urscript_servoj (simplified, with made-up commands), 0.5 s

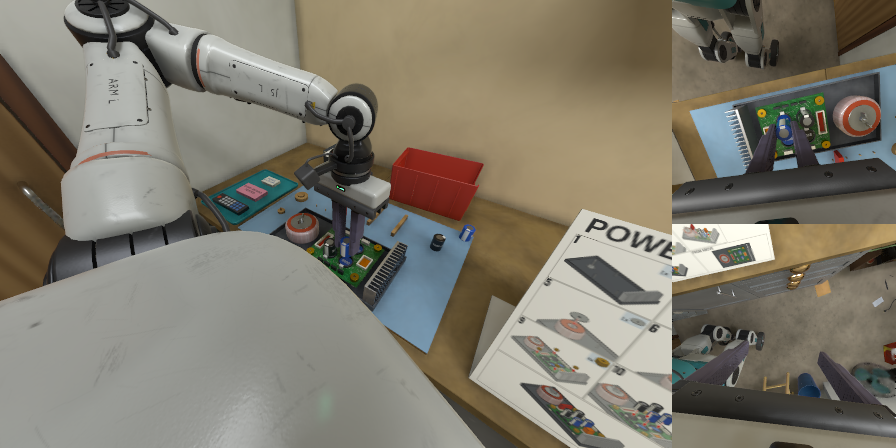R joints 30 116 -7 120 123 -99 24, 275 -416 216, 0 0 -100, 0 -100 0, 128. L joints -7 114 11 133 -70 76 61, 308 331 91, 0 0 -100, -29 96 0, 26. Torso joints 364. Base. Head 58 42. Camera 115 71 440, 40 63 -67, 84 -54 0
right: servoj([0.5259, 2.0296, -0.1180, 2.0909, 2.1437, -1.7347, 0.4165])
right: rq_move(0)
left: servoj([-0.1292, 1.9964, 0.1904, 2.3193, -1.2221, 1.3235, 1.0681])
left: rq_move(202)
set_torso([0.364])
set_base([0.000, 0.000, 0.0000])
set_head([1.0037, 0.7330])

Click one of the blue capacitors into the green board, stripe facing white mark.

left: servoj([-0.1663, 1.9923, 0.1737, 2.3290, -1.2639, 1.2858, 1.0921])
left: rq_move(255)
set_base([0.000, 0.000, -0.0004])
set_head([1.0018, 0.7326])
